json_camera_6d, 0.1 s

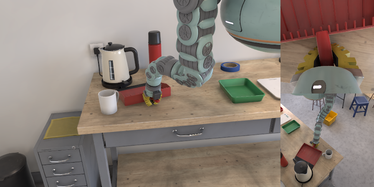R 54 40 1213, -4 72 69, 94 -20 27, 0. Camera 593, -7 -89 -44
{"arm": {"position": [0.054, 0.040, 1.213], "rotation": [-0.332, -0.666, 0.668, 0.942, -0.203, 0.266], "gripper": 0.000}}

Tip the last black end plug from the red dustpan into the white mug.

{"arm": {"position": [0.058, 0.044, 1.204], "rotation": [-0.333, -0.669, 0.664, 0.942, -0.203, 0.267], "gripper": 0.000}}
